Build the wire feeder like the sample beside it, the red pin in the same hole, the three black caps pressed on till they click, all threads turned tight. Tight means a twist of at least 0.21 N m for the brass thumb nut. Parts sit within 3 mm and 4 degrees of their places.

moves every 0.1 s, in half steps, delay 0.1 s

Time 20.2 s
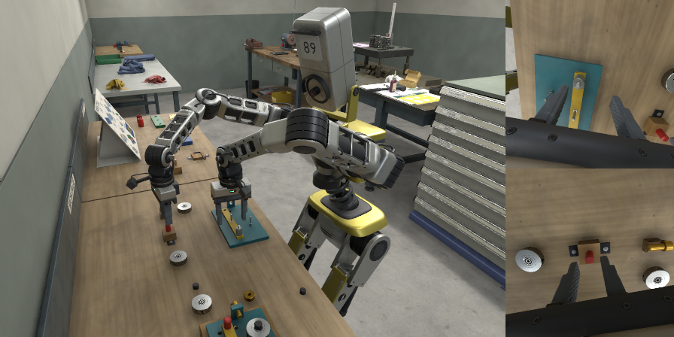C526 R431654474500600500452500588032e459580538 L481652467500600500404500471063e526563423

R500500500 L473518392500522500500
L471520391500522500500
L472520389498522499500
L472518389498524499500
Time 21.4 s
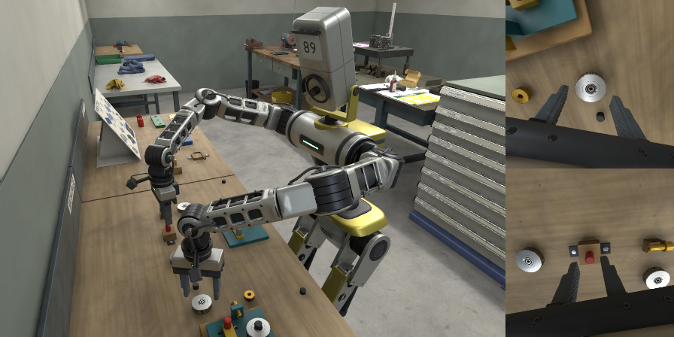C526 R431654474500600500452500588032e459580538 L466662404501600500401501515063e534586399

hold
hold
R500518500 L499500502
R500534500
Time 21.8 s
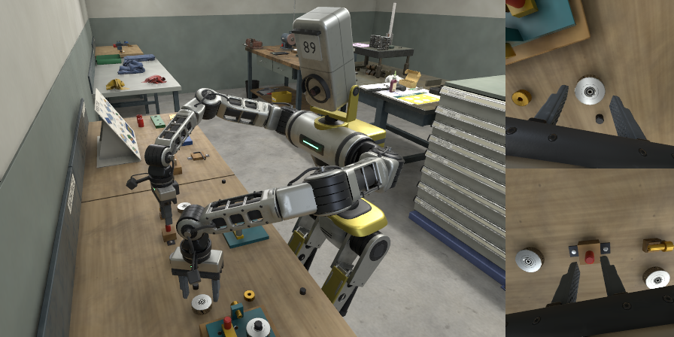C526 R431654474500600500452500588032e459580538 L466662404500600500401500515063e534586399

R500540500
R500534500
R500520500
hold
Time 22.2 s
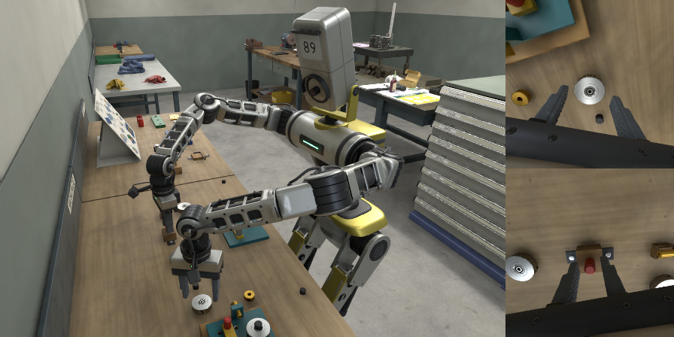C526 R431662474500600500452500588032e458584537 L466662404500600500401500515063e534586399

R500500500
hold
R500500500501500498468
hold
R500500500500500500500
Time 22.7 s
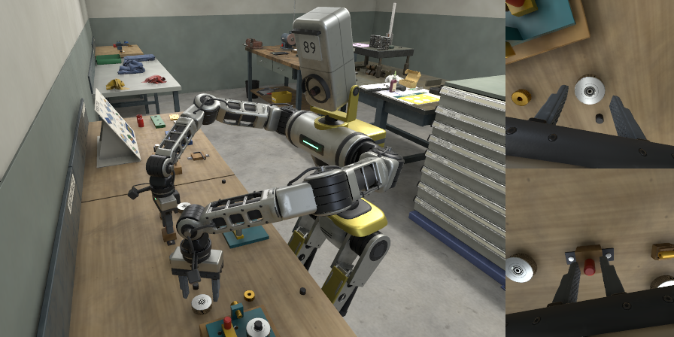C526 R431662474500600500452500588016e458585537 L466662404500600500401500515063e534586399

hold
R500498500
R500484500
R502466501
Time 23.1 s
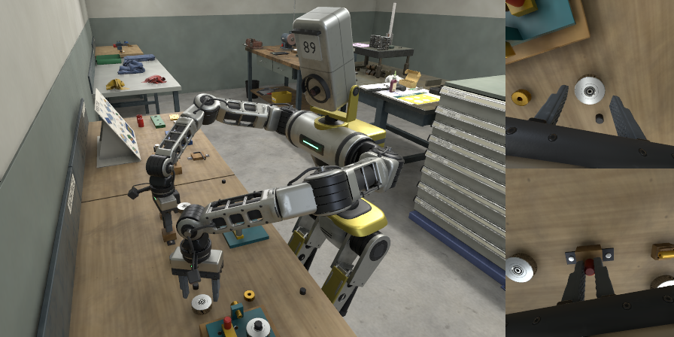C526 R431662474500600500452500588015e458584537 L466662404500600500401500515063e534586399

R512448508
R527442520
R552462539e508454551
R576488555
